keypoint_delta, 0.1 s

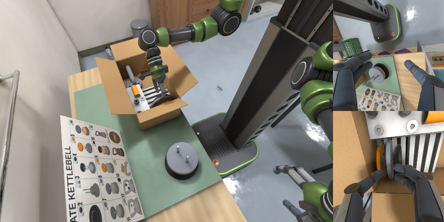R -55 588 499, 5 99 -12, -39 13 91, 24, tips 0 -21 146, 12 20 146, -12 20 147. L 307 512 71, -3 90 43, 6 43 -90, 70, tips 0 44 145, 12 -43 147, -12 -43 147. Base. Camera 776, -4 83 55, 100 5 0

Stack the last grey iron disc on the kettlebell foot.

R500503501498500503501499494t500500500i500500500m500500500 L500500500501502496501498504t500500500i500500500m500500500 B500500500
